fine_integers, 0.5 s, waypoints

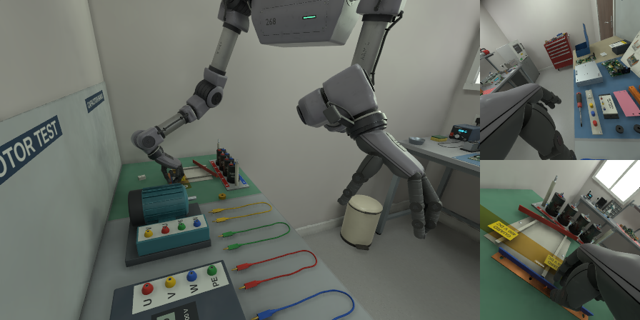R 251 -417 28, 4 -2 -100, -87 50 -5, 13, tips 15 33 124, 22 60 125, 5 60 125, -11 40 66, -27 38 59. L 356 349 275, 20 -1 -98, -9 -100 -1, 96, tips 15 12 123, 26 -105 124, 5 -106 125, -16 -106 122, -40 -102 103. Base. Camera 753 360 499, -72 -57 -39, -63 78 2
25097,-41693,2815,-15620,26922,-571,1271,1510,3261,12443,2164,6038,12509,500,6026,12474,-1134,4038,6566,-2704,3758,5912,35630,34850,27503,-31195,1420,-3139,9600,1502,1197,12309,2592,-10542,12444,500,-10618,12530,-1612,-10634,12168,-3972,-10202,10318,0,0,0

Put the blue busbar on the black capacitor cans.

25278,-41806,2050,-15618,26923,-572,1350,1516,3235,12449,2209,6117,12516,500,6126,12574,-1147,4059,6533,-2710,3756,5920,35634,34864,27517,-31193,1421,-3142,9600,1500,1195,12310,2592,-10540,12445,500,-10616,12531,-1612,-10634,12168,-3972,-10201,10319,-11,4,-4
